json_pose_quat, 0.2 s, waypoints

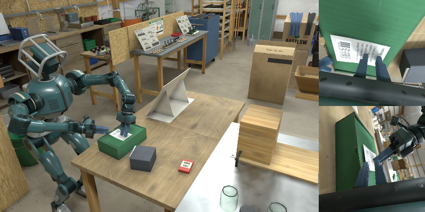R 491 -7 905, 80 57 -20, 25 -1 97, 14. L 597 20 895, -2 -36 -93, 100 -9 2, 19. Base. Camera 1422 -895 1696, -47 75 -46, 86 51 -4
{"right": {"position": [0.491, -0.007, 0.905], "rotation": [0.246, 0.406, 0.658, 0.584], "gripper": 0.014}, "left": {"position": [0.597, 0.020, 0.895], "rotation": [0.129, 0.728, 0.661, -0.130], "gripper": 0.019}, "base": [0.000, 0.000, 0.000]}

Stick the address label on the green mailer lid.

{"right": {"position": [0.468, -0.038, 0.915], "rotation": [0.247, 0.406, 0.658, 0.585]}, "left": {"position": [0.597, 0.021, 0.889], "rotation": [0.125, 0.728, 0.661, -0.130], "gripper": 0.020}}
